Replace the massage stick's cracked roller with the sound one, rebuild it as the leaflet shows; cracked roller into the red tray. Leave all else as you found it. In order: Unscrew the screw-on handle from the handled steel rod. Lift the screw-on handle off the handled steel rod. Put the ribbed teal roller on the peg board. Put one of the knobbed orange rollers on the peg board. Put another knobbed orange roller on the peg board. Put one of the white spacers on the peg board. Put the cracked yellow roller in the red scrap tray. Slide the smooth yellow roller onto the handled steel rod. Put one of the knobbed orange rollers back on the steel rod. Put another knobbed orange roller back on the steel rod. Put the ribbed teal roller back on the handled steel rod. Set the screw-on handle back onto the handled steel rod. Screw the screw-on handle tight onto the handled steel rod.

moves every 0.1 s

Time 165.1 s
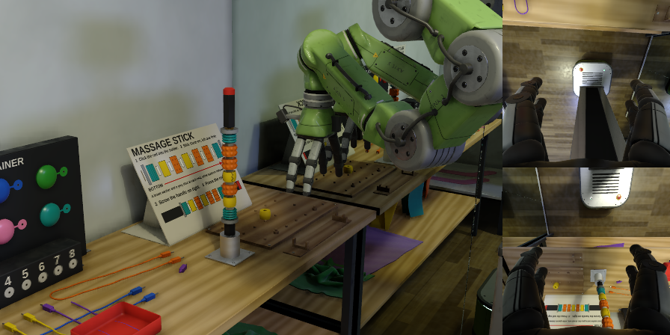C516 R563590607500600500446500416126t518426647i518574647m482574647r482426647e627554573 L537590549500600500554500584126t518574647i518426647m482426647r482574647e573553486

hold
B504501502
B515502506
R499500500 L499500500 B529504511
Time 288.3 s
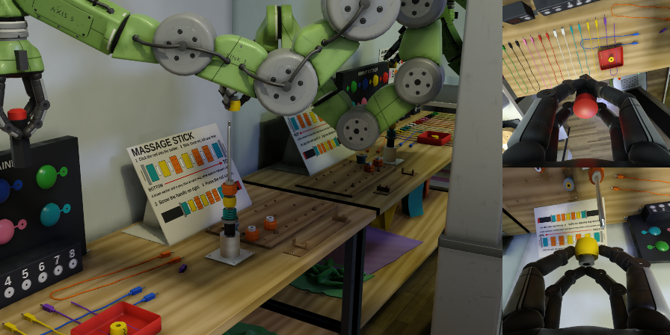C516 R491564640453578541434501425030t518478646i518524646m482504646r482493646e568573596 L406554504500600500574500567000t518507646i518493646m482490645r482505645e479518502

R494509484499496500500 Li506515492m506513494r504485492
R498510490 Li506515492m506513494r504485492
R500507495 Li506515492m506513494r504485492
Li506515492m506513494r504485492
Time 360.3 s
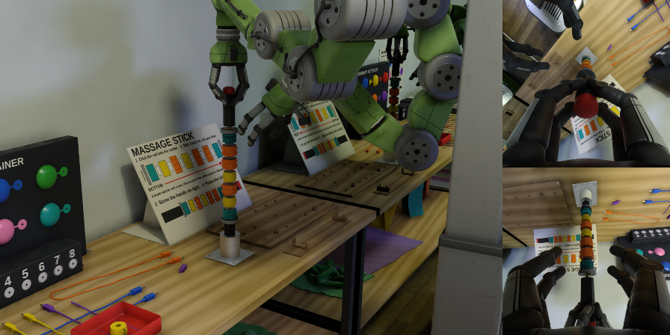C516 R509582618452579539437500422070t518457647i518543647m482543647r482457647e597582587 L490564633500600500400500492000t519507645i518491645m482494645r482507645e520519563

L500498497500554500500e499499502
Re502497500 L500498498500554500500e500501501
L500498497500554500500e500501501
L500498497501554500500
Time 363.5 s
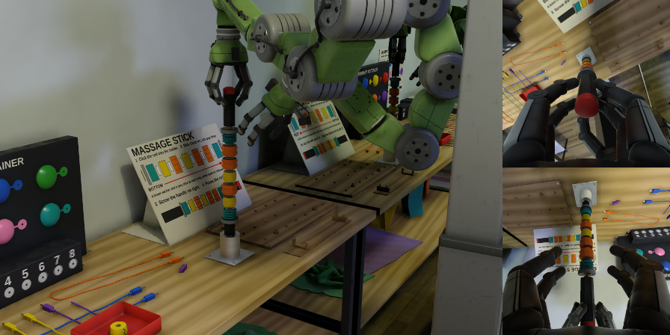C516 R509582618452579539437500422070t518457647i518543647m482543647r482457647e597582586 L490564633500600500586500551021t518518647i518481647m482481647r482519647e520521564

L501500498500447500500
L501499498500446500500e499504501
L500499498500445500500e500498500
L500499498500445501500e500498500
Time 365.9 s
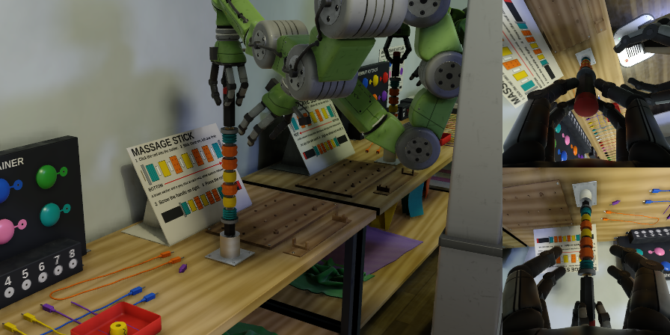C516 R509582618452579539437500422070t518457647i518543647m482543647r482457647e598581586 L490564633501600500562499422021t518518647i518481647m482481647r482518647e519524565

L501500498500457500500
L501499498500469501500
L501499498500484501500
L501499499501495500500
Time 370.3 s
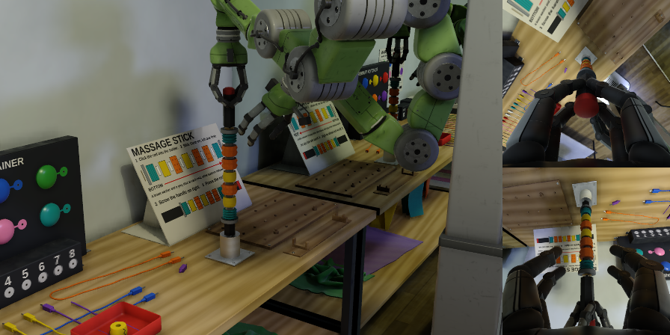C516 R509582618452579539437500422070t518457647i518543647m482543647r482457647e597582586 L490564633500600500599500512000t519507645i518491645m482494645r482506646e520518563

Lt499497498i500508496m500509496r500489494
hold
Lt499497498
L500498498500498500500t499499500i500504498m500504498r500494497
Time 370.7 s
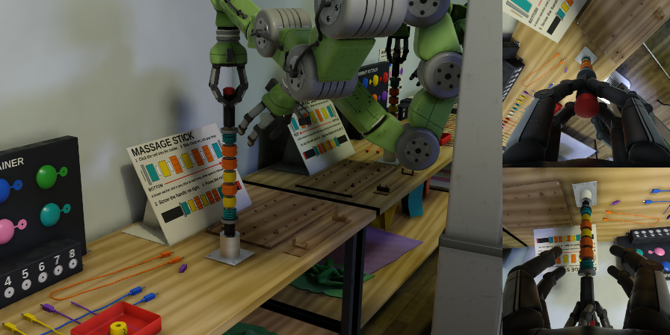C516 R509582618452579539437500422070t518457647i518543647m482543647r482457647e598582586 L490565633500600500599500512001t519508645i518491645m482494645r482507646e520518563

L500498498500497500500t499505501i500496500m500495500r500504499
L501498498501497500500t499509501i500491501m500488501r500511500
L501498498501497500500t500509501i500490501m500487501r500512500
L501499498500495500500t500507501r500510501
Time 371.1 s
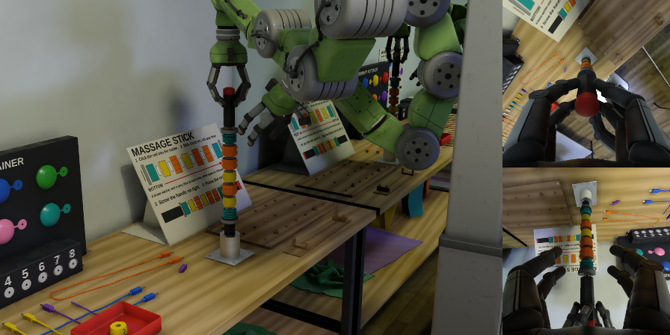C516 R509582618452579539437500422070t518457647i518543647m482543647r482457647e598582586 L490564633500600501599500517019t518518646i518483646m482483646r482517646e520518563

L500500499500492500500t500502501i500497501m500496501r500504501
L501500499500485500500
L501500498500476500500m500501500r500499500
L501499498500463500500m500501500
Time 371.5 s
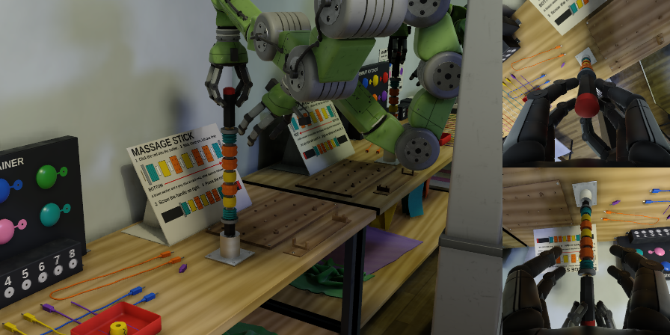C516 R509582618452579539437500422070t518457647i518543647m482543647r482457647e598582586 L490564633500600501590500544021t518519647i518481647m482481647r482519647e520519563

L501499498500452500500
L500499498499447500500
L500500498499446500500
L500499499500446500500e499504503
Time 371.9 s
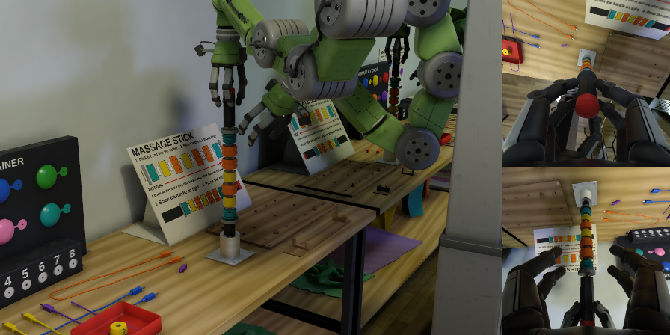C516 R509582618452579539437500422070t518457647i518543647m482543647r482457647e598582586 L490564633500600500542500591021t518519647i518481647m482481647r482519647e519523565

L501499499500446501500e500500501
L501499498500446501500e500499501
L501499498500446500500e500500501
L501499498500446500500e499499501
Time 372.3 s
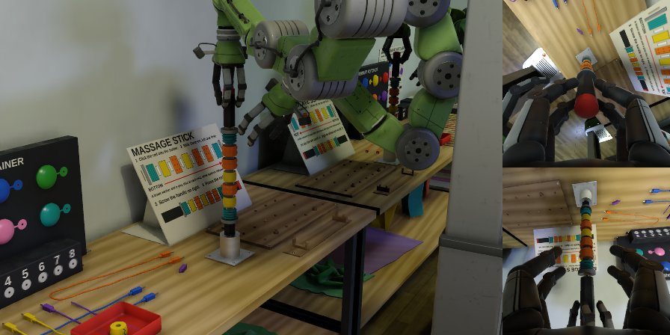C516 R509582618452579539437500422070t518457647i518543647m482543647r482457647e598582586 L490564633500600500454500589021t518519647i518481647m482481647r482519647e519523565

L500499498500446500500e499498501
L500499498500446500500e499498501
L500499498500446500500e499499501
L501499498500445500500e499500501
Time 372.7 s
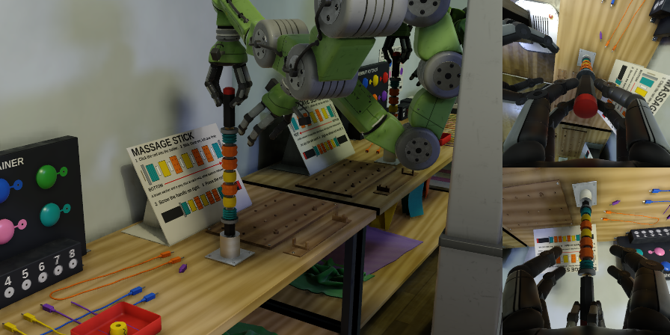C516 R509582618452579539437500422070t518457647i518543647m482543647r482457647e598582586 L490564633500600499404500528021t518519647i518481647m482481647r482519647e519523565

L501500498500446500500e500500501
L501500499500446500500e499499501
L500499499500446500500e499500502
L500499498500445500500e499501501
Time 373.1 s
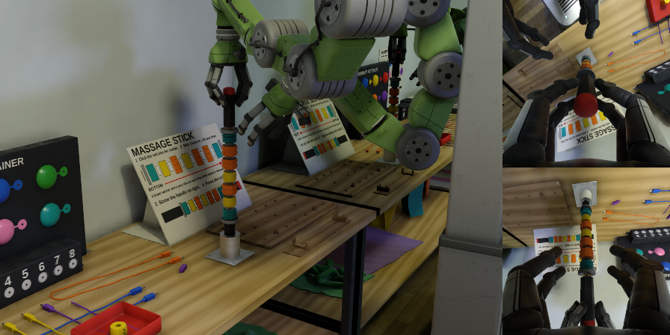C516 R509582618452579539437500422070t518457647i518543647m482543647r482457647e598582586 L490564633500600500414500449021t518519647i518481647m482481647r482519647e519523565

L500499498500446500500e499500501
L501499498500446500500e500500501
L501499498500446500500e500499500
L501500498500446500500e500500500
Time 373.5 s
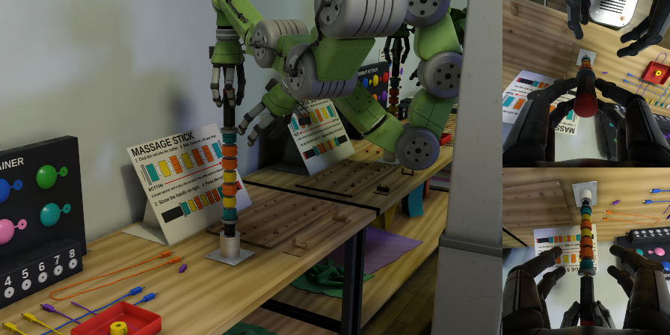C516 R509582618452579539437500422070t518457647i518543647m482543647r482457647e598582586 L490564633501600500477500403021t518519647i518481647m482481647r482519647e519523565

L500499498500446500500e499501501
L500499498500446500500e500501501
L500499498500445500500e500500500
L501500498500445500500e500501500
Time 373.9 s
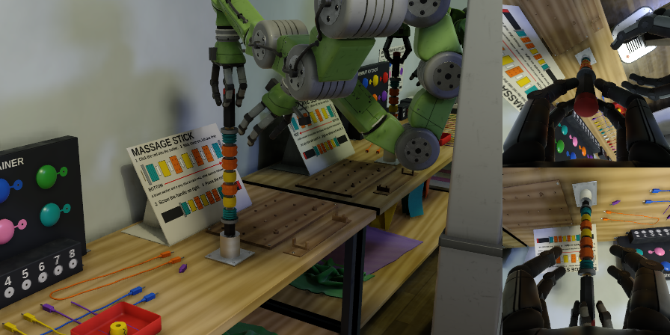C516 R509582618452579539437500422070t518457647i518543647m482543647r482457647e598582586 L490564633501600500555499416021t518519647i518481647m482481647r482519647e519523565

L501499498500448501500
L501499498500458501500
L501499499501469500500
L500499499501483500500
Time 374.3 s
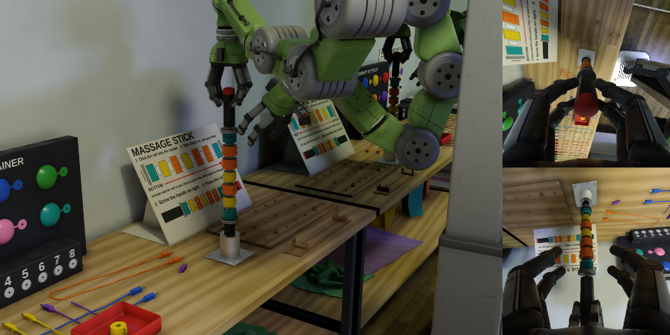C516 R509582618452579539437500422070t518457647i518543647m482543647r482457647e598582586 L490564633500600501591500459021t518519647i518481647m482481647r482519647e519526565

L500499498
hold
hold
L501499498500503500500t500496500i500503500m500503500r500497500
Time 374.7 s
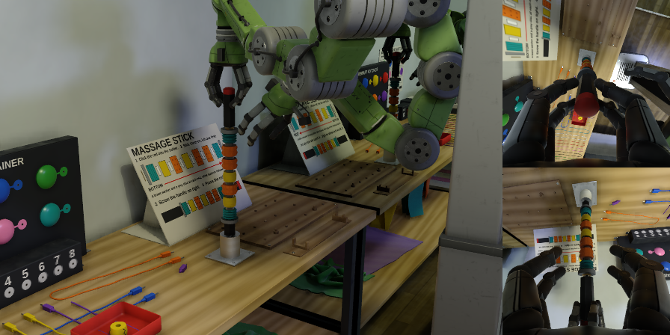C516 R509582618452579539437500422070t518457647i518543647m482543647r482457647e598582586 L490564633500600501592500460021t518518647i518481647m482482647r482519647e519527565

L501499498500505500500t500494500i500506500m500505500r500495500
L501499499500507500500t500494500m500506500r500495500
L500499499500511500500t500494500i500506500m500506500r500495500
L500499498500518500500t500499500i500501500m500506500r500495500
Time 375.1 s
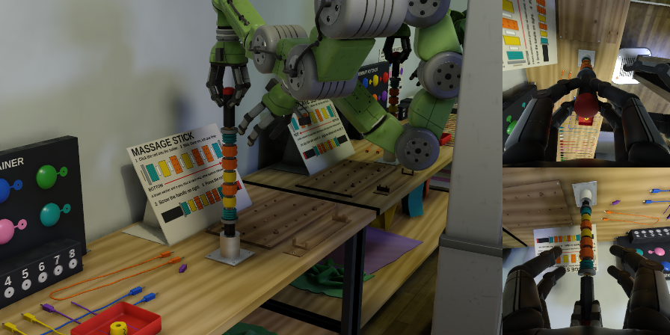C516 R509582618452579539437500422070t518457647i518543647m482543647r482457647e598582586 L490564633500600500585500447010t518512647i518486647m482488647r482514647e519526565

L500499498500525500500t500500499i500500499m500506499r500499499
L500499498500537500500m500506499
Re499501500 L501499498500547500500t500490497i500513496m500509496r500489496e501488497
L501499498500552500500t500482493i500523490m500517491r500479491
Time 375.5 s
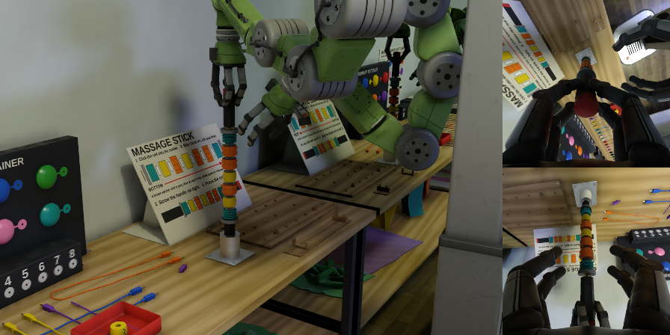C516 R509582618452579539437500422070t518457647i518543647m482543647r482457647e598582586 L490564633500600500541500409003t519509646i518490646m482494646r482509645e519523564

L501499498500553500500t500479489i500529484m500525484r500472485
L500499498501553500500t499483490m500524485r500475486
L500498498501553500500i500526485e499495499
L500498498500553500500t499486492e499498501
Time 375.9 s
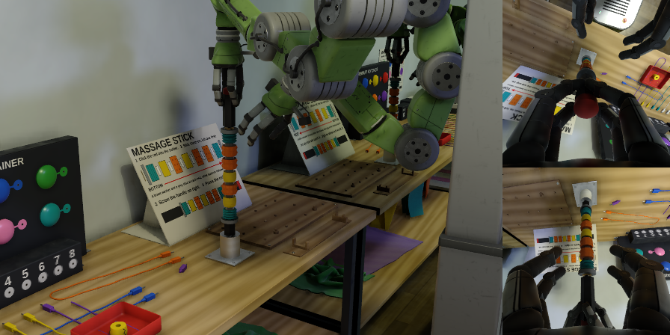C516 R509582618452579539437500422070t518457647i518543647m482543647r482457647e597582586 L490565633500600500464500407000t519504644i518492645m482495645r482507645e520519563

L501498498500553500500e499499502
L501498498500553500500e499499502
L500498498500553500500e499498501
L500498498500553500500e499498501
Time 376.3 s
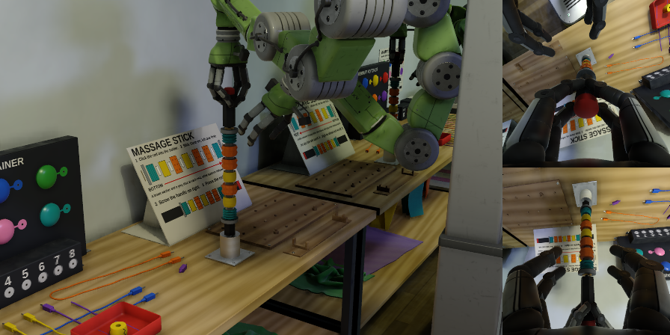C516 R509582618452579539437500422070t518457647i518543647m482543647r482457647e597582586 L490565633500600500408500460000t520504644i518492645m482495645r482507645e520519564

L500498497500553500500e499499501
L500498497500553500500
L500498498500554500500e500497501
L500498497500553500500e500500501
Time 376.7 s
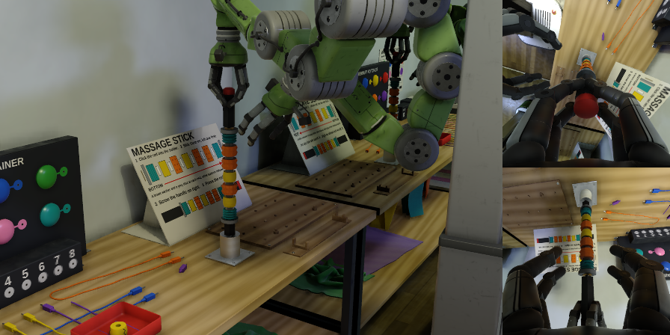C516 R509582618452579539437500422070t518457647i518543647m482543647r482457647e597582587 L490565633500600500407500537000t520504644i518492645m482495645r482507645e520519564

L500498497500551500500e500501501
Re501498500 L500498498500543500500
L500498498500533500500e500499500
L500498497500528501500
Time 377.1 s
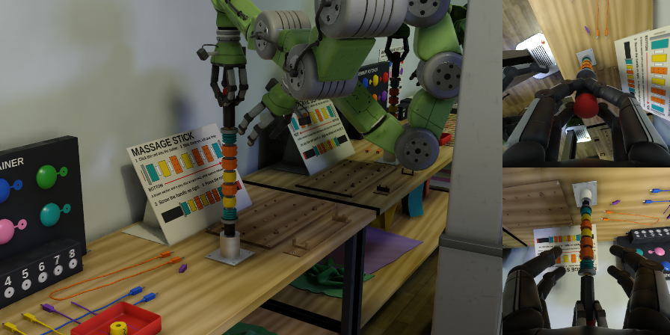C516 R509582618452579539437500422070t518457647i518543647m482543647r482457647e597582587 L490565633500600500444500583000t520504644i518492645m482495645r482507645e520519564

L500498497500528501500e500501500
Re500499500 L500498498500528500500
L500498498500527500500e499501501
L500498498501527500500
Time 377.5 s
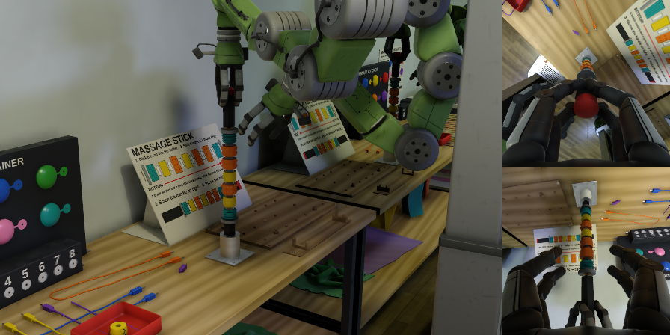C516 R509582618452579539437500422070t518457647i518543647m482543647r482457647e597582587 L490565633500600500482500598000t520504644i518492645m482496645r482507645e520519564

L500498498500527500500e499500500
Re501498500 L500498498500528500500
L500498498500528500500e499499500
L500498498500528500500e499502501
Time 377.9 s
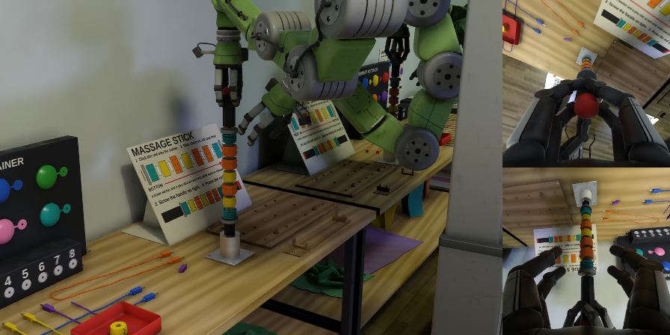C516 R509582618452579539437500422070t518457647i518543647m482543647r482457647e597582586 L490565633500600500522500597000t520503644i518491645m482497644r482509645e520519563

L500498498500528501500
L500498498501528500500
L500498498501527500500m500519487e499497500
L500498499500521500500m500517489r500472485e499500501
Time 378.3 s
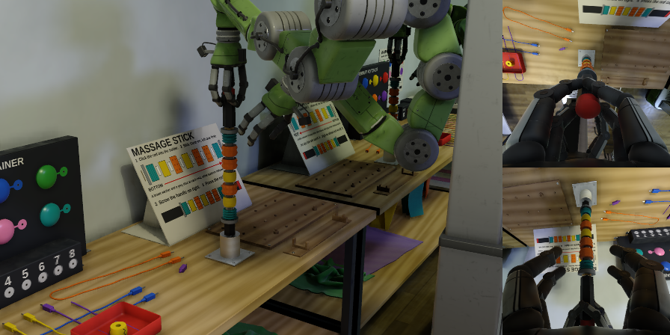C516 R509582618452579539437500422070t518457647i518543647m482543647r482457647e597582587 L490565632500600500557500582000t521501643i518490645m482502642r482511646e520519563

Re501498500 L500497499500514501500t498489494i500528485m500518489r500471484
L501499499500498500500
Lt497488494
hold
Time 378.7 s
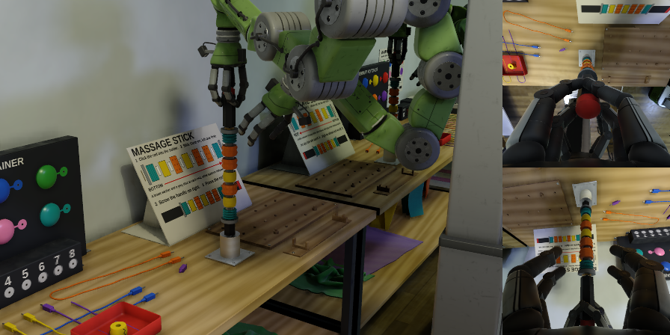C516 R509582618452579539437500422070t518457647i518543647m482543647r482457647e598582586 L490565632500600500557500582000t520501643i518490646m482502643r482511646e520519563

hold
Lt498487492i500529484m500518488r500469483
hold
L501499498501504500500
L501499498501508500500
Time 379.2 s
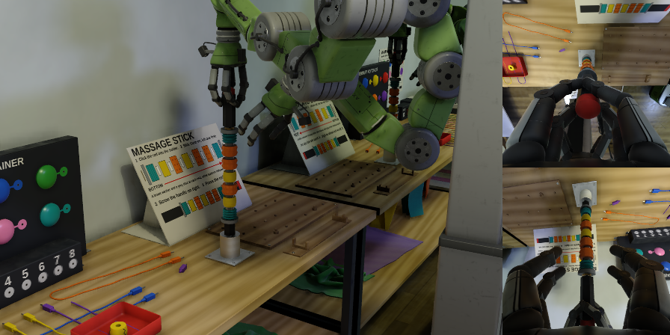C516 R509582618452579539437500422070t518457647i518543647m482543647r482457647e598582586 L490565632500600500560500580000t521500643i518490646m482502643r482511647e520519563

L501499499500510500500
L500499499500509500500e499502502
L500499499501508500500
L501499499501506500500
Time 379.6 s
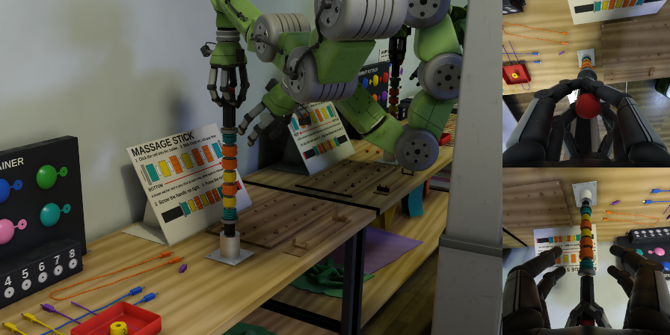C516 R509582618452579539437500422070t518457647i518543647m482543647r482457647e597582587 L490565632500600500568500574000t522499643i518490646m482503642r482511647e520520563

L501499499500504500500
hold
hold
L501499499500497501500t497489493i500529484m500516489
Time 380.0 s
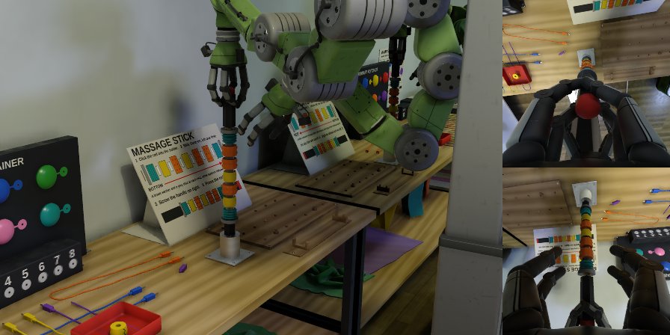C516 R509582618452579539437500422070t518457647i518543647m482543647r482457647e597582587 L490565632500600500568500574000t522499643i518490646m482503642r482511647e520520563

L501499500500491501500t497500498i500517492m500503496r500482490
L501499500501489500500t498523504i500490500m500477504r500508499
L501499499501489500500t497538504i500471501m500459505r500528500
L500499499500494500500t498539504i500467501m500455505r500529501
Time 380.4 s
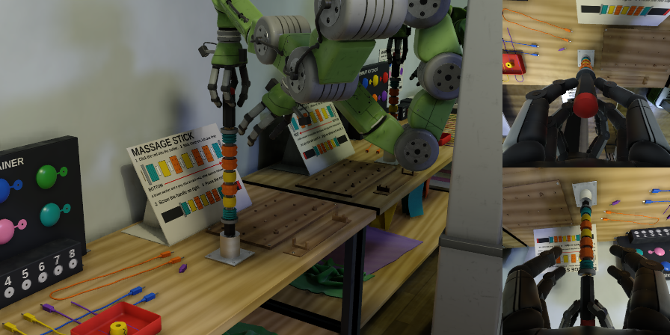C516 R509582618452579539437500422070t518457647i518543647m482543647r482457647e597582586 L490565633500600500555500584038t519527647i518474647m482479647r482526647e520521564

R501500499 L499498498t498527500i500475500m500458501r500523500
R505501502500501500500 L500491498500500500500t499509499i500490499m500485499r500510499
R511503505500502500500 L500481498t500501500i500498500m500499500
R516504507500503500500 L501470498t500498500i500501500
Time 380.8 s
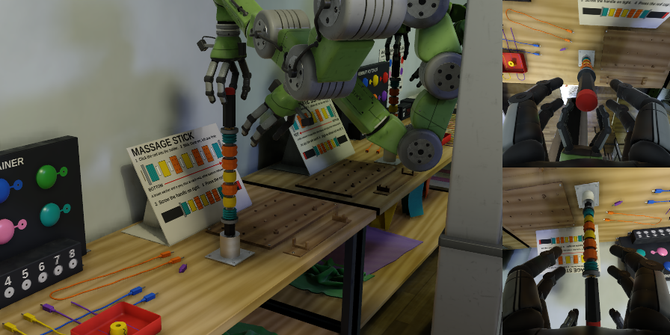C516 R512583620453579540436500423070t518457647i518543647m482543647r482457647e599582586 L490560633500600500554500584068t518542646i518458646m482456647r482541646e520518564

R518505509500504500500 L501465497m500504500
R518506510500504500500e518497495 L496471495500499500500t500499500i500501500e495482502
R518507510501504500500e520495493 L489482491500497500500e492491499
R518506510501504500500 L477492483500494500500e488497493
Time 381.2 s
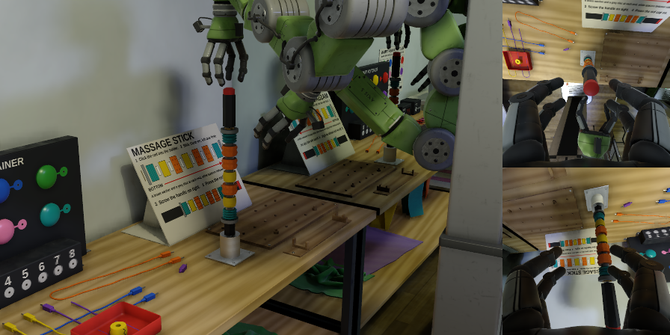C516 R520586625455579542431500427070t518457647i518543647m482543647r482457647e608581584 L487549631500600500552500586066t518541646i518459646m482459646r482541646e518511564

R517506510500504500500 L467498475500492500500
R515505508500504500500 L461501470500490499500
R512503505501503500500 L459500468500489500500
R507502502 L460501469500490500500
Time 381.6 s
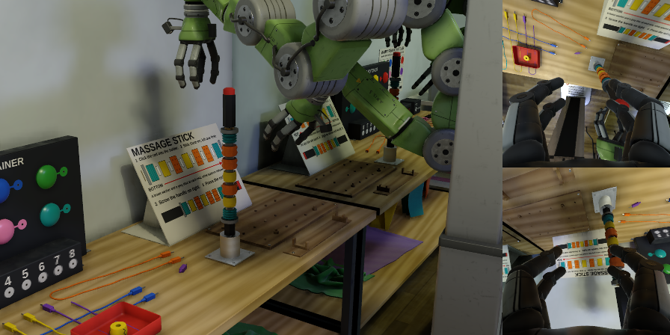C516 R525588628457579544428500430070t518457647i518543647m482543647r482457647e613581581 L472550620500600501540499592066t518541646i518459646m482459646r482541646e511511558

L463500472500491500500
L473500479499493500500
L482500486499495501500
L492499493500497501500
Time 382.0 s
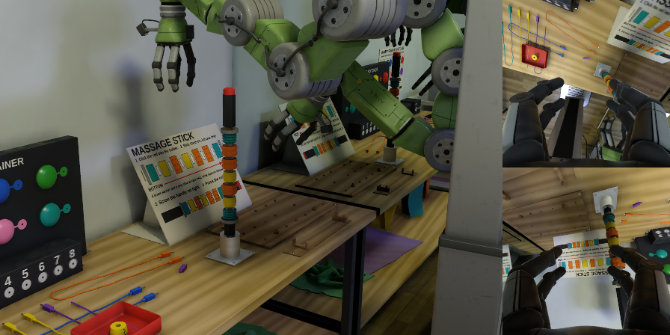C516 R525588628457578545428500430070t518457647i518543647m482543647r482457647e614581580 L459550611500600500529500596066t518541646i518459646m482459646r482541646e505511553

L498499497
R502499499
Re503491498
Re502493499
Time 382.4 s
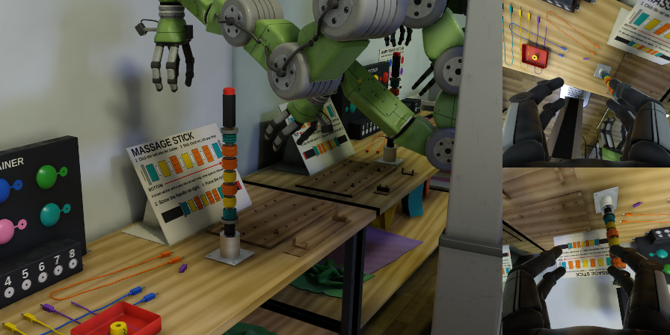C516 R526588629457579545428500431070t518457647i518543647m482543647r482457647e614580580 L459550611500600500529500596066t518541646i518459646m482459646r482541646e504511553

hold
hold
L501500498
hold
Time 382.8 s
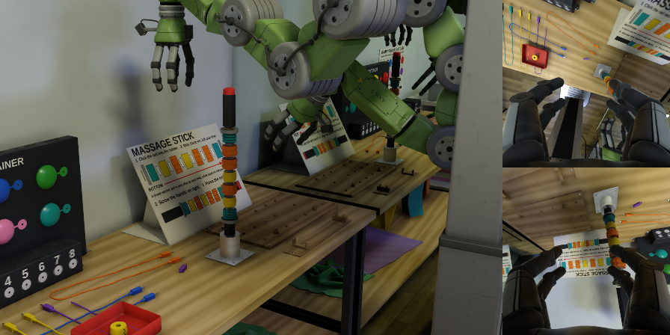C516 R526588629457578545428500430070t518457647i518543647m482543647r482457647e615579580 L459550611500600500529500596066t518541646i518459646m482459646r482541646e505511553

hold
hold
hold
hold
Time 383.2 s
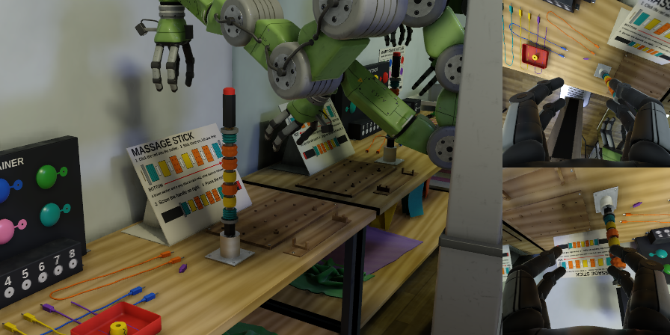C516 R526588629457578545428500430070t518457647i518543647m482543647r482457647e615579580 L459550611500600500529500596066t518541646i518459646m482459646r482541646e505511553

done
